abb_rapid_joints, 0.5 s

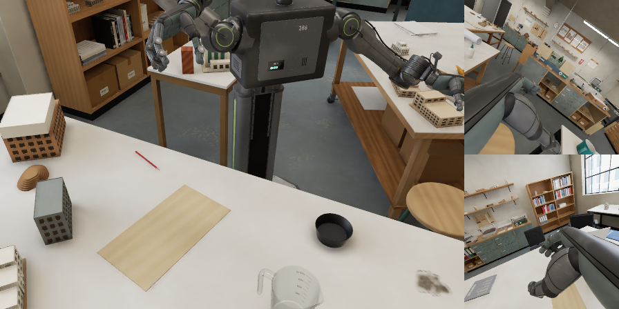R joints 21 131 138 -113 75 -22, 505 -499 588, 79 2 -62, 12 -99 11, 70, tips 18 11 148, 25 99 149, 5 100 149, -15 101 145, -33 106 130. L joints 6 54 140 -3 -89 134, 577 508 326, 93 -10 -35, -12 -99 -3, 114, tips 18 13 147, 25 -124 148, 5 -124 149, -15 -125 145, -33 -123 122. Torso joints 753. Camera 1328 -677 941, -74 28 -61, 34 94 2
T_ROB_R: MoveAbsJ [20.6,131.1,137.7,-113.3,75.2,-21.8], vmax, fine, tool0;
T_ROB_R: g_MoveTo 70.4;
T_ROB_R: Set_thumb [17.9,11.3,148.3];
T_ROB_R: Set_index [24.9,99.2,149.4];
T_ROB_R: Set_middle [4.8,99.9,149.1];
T_ROB_R: Set_ring [-14.8,100.5,144.7];
T_ROB_R: Set_little [-33.0,106.1,129.8];
T_ROB_L: MoveAbsJ [5.6,54.3,140.2,-2.6,-89.2,134.3], vmax, fine, tool0;
T_ROB_L: g_MoveTo 114.2;
T_ROB_L: Set_thumb [17.9,12.6,147.0];
T_ROB_L: Set_index [25.1,-124.1,148.4];
T_ROB_L: Set_middle [4.8,-124.5,149.1];
T_ROB_L: Set_ring [-14.9,-125.3,144.7];
T_ROB_L: Set_little [-33.4,-123.0,122.4];
Set_torso [752.7];

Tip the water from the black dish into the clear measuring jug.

T_ROB_R: MoveAbsJ [22.4,122.0,133.8,-98.3,84.8,-15.8], vmax, fine, tool0;
T_ROB_R: g_MoveTo 34.0;
T_ROB_R: Set_thumb [17.9,29.1,148.3];
T_ROB_R: Set_index [24.9,78.4,149.5];
T_ROB_R: Set_middle [4.8,79.1,149.2];
T_ROB_R: Set_ring [-14.8,78.9,144.8];
T_ROB_R: Set_little [-32.9,85.4,130.0];
T_ROB_L: MoveAbsJ [5.7,54.2,140.2,-2.6,-89.3,134.2], vmax, fine, tool0;
